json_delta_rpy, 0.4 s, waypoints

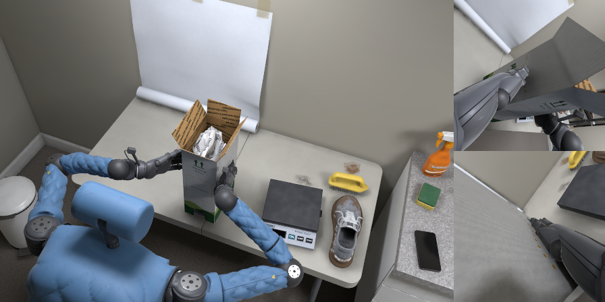R 590 -126 235, 40 88 -26, 71 -47 -53, 28, tips 55 104 74, 33 143 94, 6 154 101, -22 145 96. L 502 -65 302, -5 -100 1, -93 5 36, 30, tips 58 -103 74, 33 -143 96, 6 -157 96, -22 -145 95. Camera -335 -511 1478, 62 22 -75, 37 -93 3

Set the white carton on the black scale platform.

{"right": {"position": {"x": 4.8, "y": -12.2, "z": 45.8}, "rotation": {"roll": -0.5, "pitch": -0.6, "yaw": 1.6}, "grip": 0.27, "thumb": {"thumb_x": 5.4, "thumb_y": -2.0, "thumb_z": -0.3}, "index": {"index_x": -0.5, "index_y": -2.0, "index_z": 4.0}, "middle": {"middle_x": 0.0, "middle_y": -3.5, "middle_z": 4.0}, "ring": {"ring_x": -0.1, "ring_y": -2.4, "ring_z": 2.6}}, "left": {"position": {"x": 0.2, "y": -33.0, "z": 45.5}, "rotation": {"roll": -1.9, "pitch": -0.9, "yaw": -4.2}, "grip": 0.15, "index": {"index_x": 0.1, "index_y": 2.3, "index_z": 2.5}, "middle": {"middle_x": 0.0, "middle_y": 17.2, "middle_z": 17.4}, "ring": {"ring_x": 1.0, "ring_y": 5.7, "ring_z": 6.8}}}
